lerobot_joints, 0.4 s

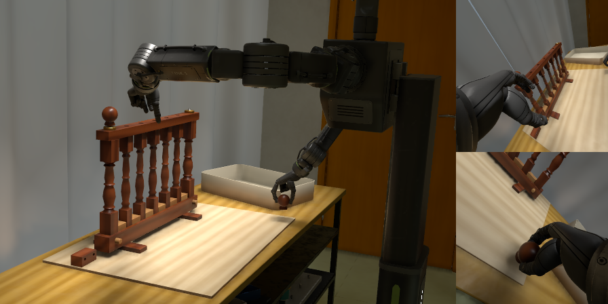R joints 44 71 -105 106 -12 -35 104, 369 -340 83, 0 0 -100, 100 1 0, 37, tips 13 13 104, 20 63 105, 5 63 105, -8 35 48, -18 34 43. L joints 115 82 -117 92 140 -55 -41, 495 361 455, -1 -40 -92, -77 59 -24, 58, tips 13 -4 105, 20 -74 105, 6 -75 105, -9 -34 55, -18 -33 50. Torso joints 926. Base. Camera -314 1681 658, 40 -90 -19, -91 -42 4
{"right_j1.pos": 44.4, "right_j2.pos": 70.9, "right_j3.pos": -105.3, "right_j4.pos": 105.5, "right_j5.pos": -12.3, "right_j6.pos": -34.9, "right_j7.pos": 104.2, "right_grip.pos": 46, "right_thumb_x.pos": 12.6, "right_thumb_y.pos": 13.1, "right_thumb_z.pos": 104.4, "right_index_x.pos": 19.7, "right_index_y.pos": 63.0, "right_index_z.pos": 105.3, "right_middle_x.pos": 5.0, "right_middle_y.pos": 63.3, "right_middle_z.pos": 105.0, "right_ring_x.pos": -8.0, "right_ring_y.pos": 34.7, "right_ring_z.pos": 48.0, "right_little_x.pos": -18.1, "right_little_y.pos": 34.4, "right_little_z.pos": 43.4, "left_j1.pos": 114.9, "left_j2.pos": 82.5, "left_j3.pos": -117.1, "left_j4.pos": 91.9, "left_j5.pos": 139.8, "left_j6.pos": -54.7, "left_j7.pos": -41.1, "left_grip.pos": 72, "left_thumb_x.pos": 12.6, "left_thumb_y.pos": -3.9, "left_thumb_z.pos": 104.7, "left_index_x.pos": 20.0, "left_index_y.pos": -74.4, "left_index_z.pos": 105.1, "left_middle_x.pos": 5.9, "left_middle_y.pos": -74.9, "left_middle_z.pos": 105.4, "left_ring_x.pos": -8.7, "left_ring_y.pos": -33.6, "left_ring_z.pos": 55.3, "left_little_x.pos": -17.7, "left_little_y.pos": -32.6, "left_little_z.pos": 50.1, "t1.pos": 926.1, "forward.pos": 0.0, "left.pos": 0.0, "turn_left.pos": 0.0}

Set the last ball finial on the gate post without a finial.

{"right_j1.pos": 63.3, "right_j2.pos": 75.6, "right_j3.pos": -106.2, "right_j4.pos": 117.2, "right_j5.pos": 16.5, "right_j6.pos": -41.0, "right_j7.pos": 80.7, "right_grip.pos": 28, "right_thumb_x.pos": 13.0, "right_thumb_y.pos": 28.2, "right_thumb_z.pos": 102.3, "right_index_x.pos": 19.0, "right_index_y.pos": 55.6, "right_index_z.pos": 104.1, "right_middle_x.pos": 5.0, "right_middle_y.pos": 55.3, "right_middle_z.pos": 103.3, "right_ring_x.pos": -9.0, "right_ring_y.pos": 35.9, "right_ring_z.pos": 46.9, "right_little_x.pos": -17.9, "right_little_y.pos": 34.6, "right_little_z.pos": 43.1, "left_j1.pos": 114.8, "left_j2.pos": 82.3, "left_j3.pos": -117.2, "left_j4.pos": 91.8, "left_j5.pos": 139.9, "left_j6.pos": -54.6, "left_j7.pos": -41.2, "left_grip.pos": 73, "left_thumb_x.pos": 12.6, "left_thumb_y.pos": -3.4, "left_thumb_z.pos": 104.7, "left_index_x.pos": 20.0, "left_index_y.pos": -74.6, "left_index_z.pos": 105.1, "left_middle_x.pos": 5.8, "left_middle_y.pos": -75.0, "left_middle_z.pos": 105.4, "left_ring_x.pos": -8.7, "left_ring_y.pos": -33.5, "left_ring_z.pos": 55.3, "left_little_x.pos": -18.2, "left_little_y.pos": -32.7, "left_little_z.pos": 50.3, "t1.pos": 926.9, "forward.pos": 0.0, "left.pos": -0.1, "turn_left.pos": 0.0}
